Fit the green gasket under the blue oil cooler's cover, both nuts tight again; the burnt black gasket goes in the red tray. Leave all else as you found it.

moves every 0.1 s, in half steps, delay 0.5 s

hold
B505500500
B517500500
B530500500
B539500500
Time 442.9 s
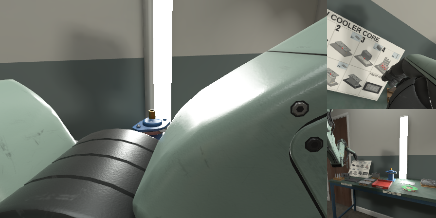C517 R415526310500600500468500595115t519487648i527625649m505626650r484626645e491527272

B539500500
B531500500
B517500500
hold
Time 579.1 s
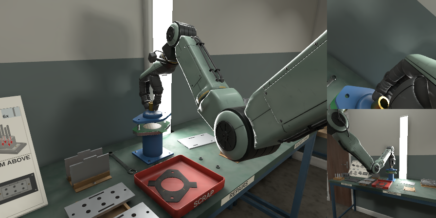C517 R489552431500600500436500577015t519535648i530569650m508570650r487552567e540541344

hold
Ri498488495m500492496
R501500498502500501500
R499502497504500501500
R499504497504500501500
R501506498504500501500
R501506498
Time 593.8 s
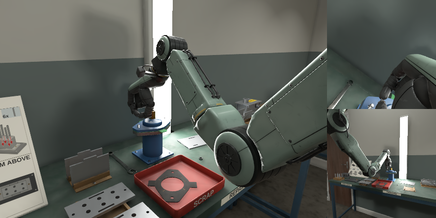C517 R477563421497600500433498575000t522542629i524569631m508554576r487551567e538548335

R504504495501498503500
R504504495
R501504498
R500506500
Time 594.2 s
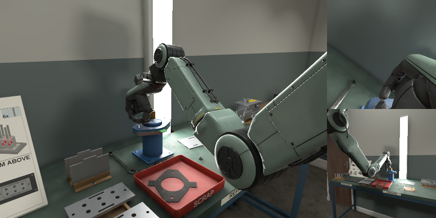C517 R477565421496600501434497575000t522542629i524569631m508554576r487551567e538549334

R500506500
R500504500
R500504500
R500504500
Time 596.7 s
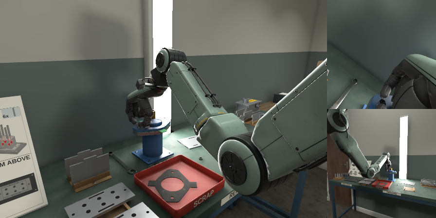C517 R478568420495600501433496574005t522539629i524573631m508553587r487549579e540550332

R501500498520502483500
R498498499522502482500
R503500503522504484500
R510502509517502484500
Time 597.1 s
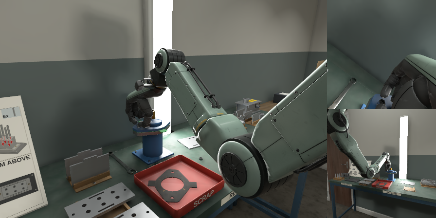C517 R478568421499600506433495574005t522539629i524573630m508553589r487549580e539551330

R513502511513500485500
R512500510510500488500
R506500506506500494500
hold
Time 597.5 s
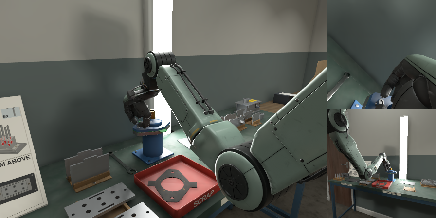C517 R479568422511597522434491575005t522539629i524573630m508553589r487549580e537553325

hold
hold
R494500505
R485500508
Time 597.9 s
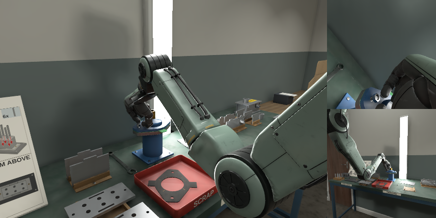C517 R481568424519594529434491574005t522539629i524573630m508553589r487549580e536554324

R473498500
R466498489
R469500478
R475502471t506505498
R489502474t508506497
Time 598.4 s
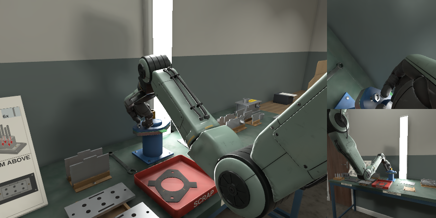C517 R480568425520594529434491574005t522539629i524573630m508553589r487549580e536553325

R511504485t506507497
R534502498t501502499
R543500511t499499500
R531498520t498498501i500499500
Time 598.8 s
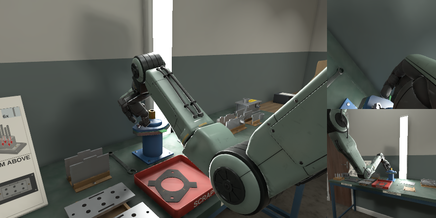C517 R476567421519594529433491574008t519535630i524573630m508553589r487549580e534553323

R519500527
R497502524i500497500
R476500516i500499500
R466502502
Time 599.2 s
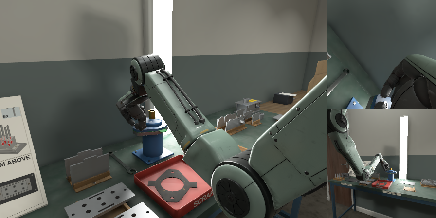C517 R480568420519594529433491574004t524541628i523576631m508553589r487549580e537555321

R464498489
R467498477
R475502471t505505498
R490504472t507506497
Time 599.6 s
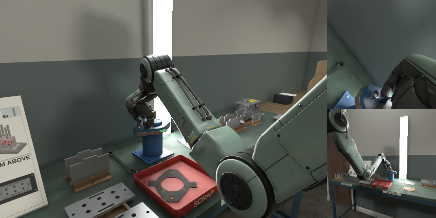C517 R481568425520594529433491574004t523540629i524573631m508553589r487549580e536553325

R510504482t506507497
R532502497t502502499
R543500511t499500500
R533498523t498498501
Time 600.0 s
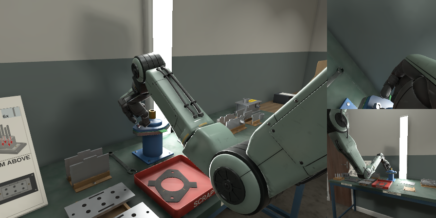C517 R476567421519594529433491574008t519535630i524573631m508553589r487549580e534553323

R521500527
R497502522
R476500516
R466502502
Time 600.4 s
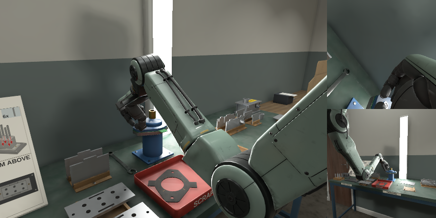C517 R480568420519594529433491574004t524541628i524576631m508553589r487549580e537555321

R464498489
R467498477t502503499
R475502471
R489504474t507506497
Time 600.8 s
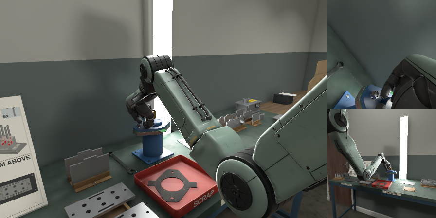C517 R480568425520594529433491574004t523540629i524573631m508553589r487549580e536553325

R509504484t505507497
R532502497t502503499
R543500511t499500500
R533498521t499498501
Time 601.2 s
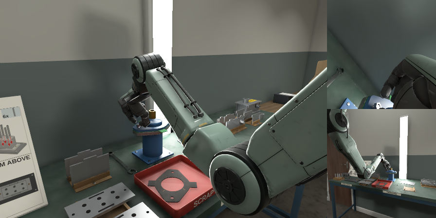C517 R477567422520594529434491574008t518535631i524573631m508553589r487549580e534553323

R519500525
R497502522
R476500516t499500500
R466502502
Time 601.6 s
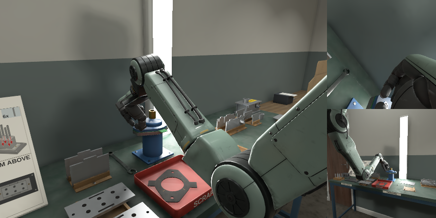C517 R479568419519594529433491574003t524542628i524575631m508553589r487549580e536555321

R463498491
R467498479
R475502471t506504499
R490502472t509506497
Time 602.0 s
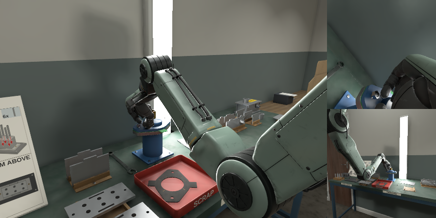C517 R480568425520594529433491574004t523540629i524573631m508553589r487549580e536553325

R508504481t507507497
R530502497t502503499
R543500511t499500500
R533498521t498498501
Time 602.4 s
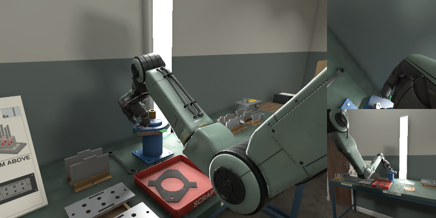C517 R476568421519594529434491574008t518535630i524573631m508553589r487549580e534553323

R521500527
R497504522
R478500516
R466500502
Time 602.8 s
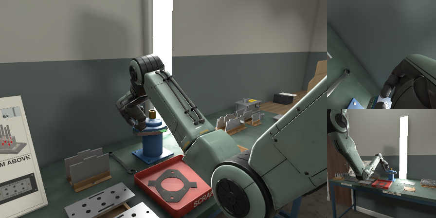C517 R480568420519594529433491574003t524541628i524575631m508553589r487549580e537555321

R461498490
R467498477
R475502471t505504498
R488504471t507506497
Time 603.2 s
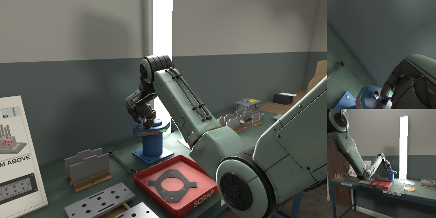C517 R480568425520594529433491574004t523540629i524573631m508553589r487549580e536553325

R510506482t506507497
R532502497t502503499
R543498511t499500500
R533498523t498498501
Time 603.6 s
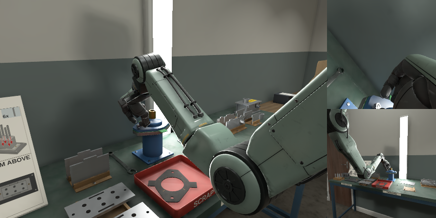C517 R477568422520594529434491574008t517535631i524573631m508553589r487549580e534553323

R521502527
R497502522
R476498516
R465502504
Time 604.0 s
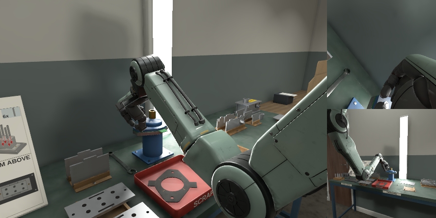C517 R480568420519594529433491574004t524541628i524575632m508553589r487549580e537555321

R463500491
R469498478t502503499
R476502469t506505498
R488504471t508506497
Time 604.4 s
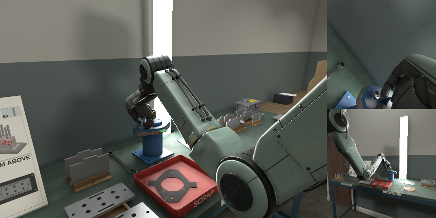C517 R481568424520594529433491574004t522540629i524573631m508553589r487549580e536553325

R510504482t506507497
R532502497t502502499
R543500511t499499500
R529498522t498498501
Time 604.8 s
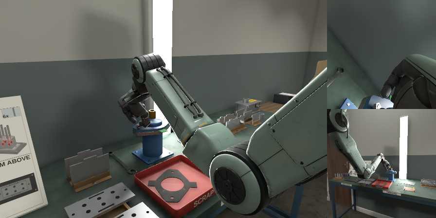C517 R476568421519594529433491574008t519535630i524573631m508553589r487549580e534553323

R515500526
R503502516
R498500506
hold
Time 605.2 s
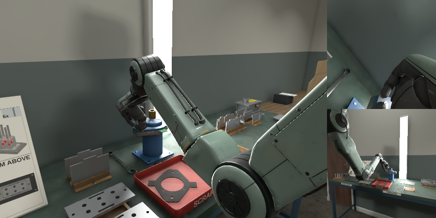C517 R480568420519594529433491574004t524541628i524576631m508553589r487549580e537555321

hold
R492500506
R482500511
R472500504
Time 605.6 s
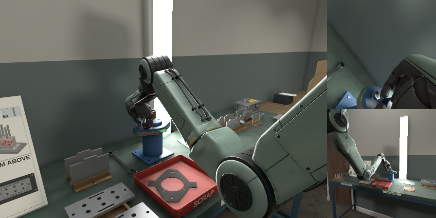C517 R482568424520594529433491574004t522540629i524573631m508553589r487549580e537554323

R466500489
R467498477
R475502471t506504499
R488504471t508506497
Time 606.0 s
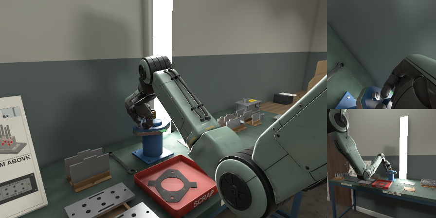C517 R481568424520594529434491574004t522540629i524573631m508553589r487549580e536553325

R508506481t506507497
R532502499t501503499
R544498512t499500500
R533498521t498498501
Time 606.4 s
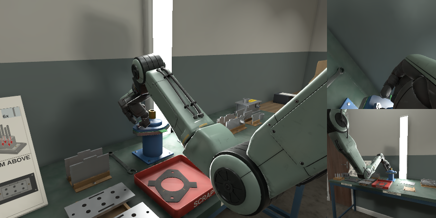C517 R477568422520594529434491574008t517535631i524573631m508553589r487549580e534553323

R519502527
R495504522
R478500516
R467500504
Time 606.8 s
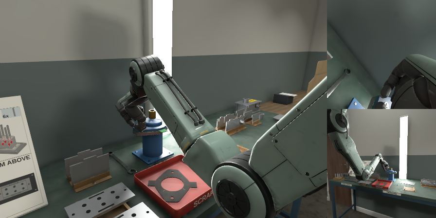C517 R478569419519594529433491574003t524542628i524575631m508553589r487549580e537555321

R463498491
R467498477t502503499
R476502469t506505498
R488504471t508506497
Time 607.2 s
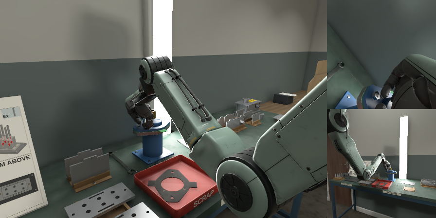C517 R481569424520594529433491574004t522540629i524573631m508553589r487549580e536553324

R510504482t506507497
R532502497t501502499
R543500511t499499500
R531498522
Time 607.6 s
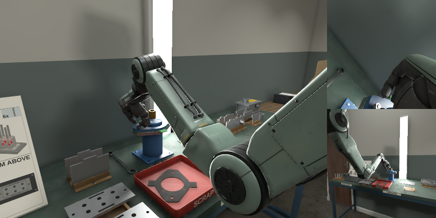C517 R477568422520594529434491574008t517535631i524573631m508553589r487549580e534553323

R519500527
R497502522
R478500516
R468502502
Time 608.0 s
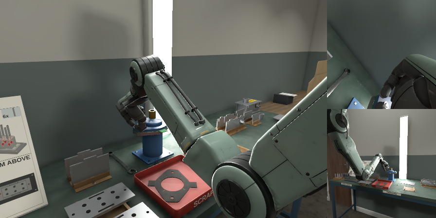C517 R479569419519594529433491574003t524541628i524575631m508553589r487549580e537555321

R463498491
R467498477
R473502471t505504499
R486504471t507506498
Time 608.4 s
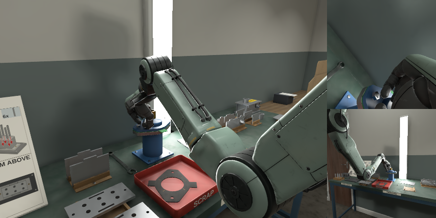C517 R481569424520594529433491574004t523540628i524573631m508553589r487549580e536553324

R508504481t505507497
R532502499t501502499
R542498513t499499500
R533498521
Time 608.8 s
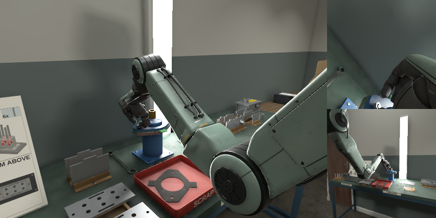C517 R477568422520594529434491574008t517536630i524573631m508553589r487549580e534553323

R519500525
R495502522
R478500516
R467502504
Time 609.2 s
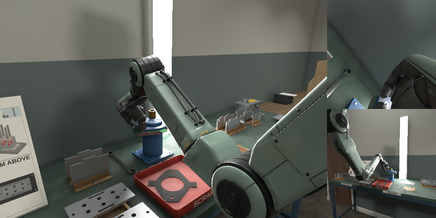C517 R478569420519594529433491574003t524541628i524574631m508553589r487549580e537555321

R463500491
R467498477
R475502471t506504499
R488504471t508506497
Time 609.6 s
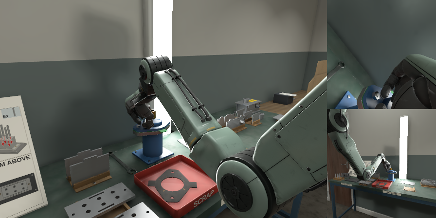C517 R480569425520594529433491574004t522540629i524573631m508553589r487549580e536553324

R508504481t506507497
R530502497t502503499
R543500511t499499500
R533498521t498498501
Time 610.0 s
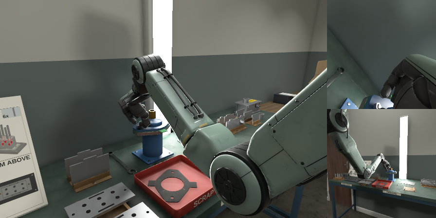C517 R476568421519594529433491574008t519535631i524573631m508553589r487549580e534553323

R521500527
R497502524
R480500517
R468502502
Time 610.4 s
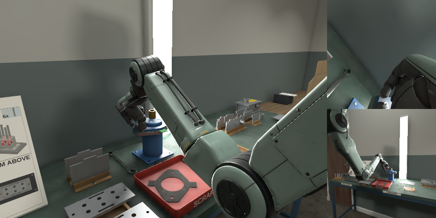C517 R480569420519594529433491574004t524541628i524575631m508553589r487549580e537555321

R463500491
R467500477
R473502471t506504498
R488504471t508506497
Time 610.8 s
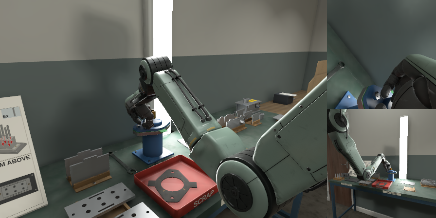C517 R480569425520594529433491574004t522540629i524573631m508553589r487549580e536553324

R508504481t506507497
R532502499t501502499
R542498513t499499500
R531498520t498498501
